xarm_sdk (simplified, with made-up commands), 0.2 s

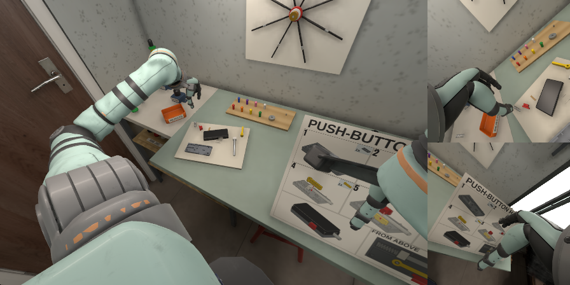R 341 30 294, 0 0 -100, 100 0 0, 81, tips 13 -10 103, 18 89 104, 3 90 105. L 384 570 163, -1 -1 -100, -88 -48 1, 26, tips 13 -12 104, 13 -64 105, 6 -37 62. Camera 119 67 567, 35 56 -75, 77 -63 -11
right.set_servo_cartesian([341.4, 30.4, 293.9, -179.9, 0.1, 90.0])
right.set_gripper_position(850)
right.move_thumb(12.6, -10.3, 103.3)
right.move_index(17.8, 89.0, 104.3)
right.move_middle(3.4, 89.6, 105.3)
left.set_servo_cartesian([384.4, 570.3, 162.6, 179.5, -0.4, -61.6])
left.set_gripper_position(270)
left.move_thumb(12.9, -12.4, 104.5)
left.move_index(13.3, -64.5, 105.2)
left.move_middle(5.7, -36.7, 62.4)

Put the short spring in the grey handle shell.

right.set_servo_cartesian([341.3, 30.4, 293.7, -179.9, 0.0, 90.0])
left.set_servo_cartesian([383.9, 607.5, 121.5, 179.8, -0.2, -51.6])
left.set_gripper_position(257)
left.move_thumb(12.2, -13.8, 104.3)
left.move_index(13.4, -64.9, 105.2)
left.move_middle(5.8, -36.7, 62.6)
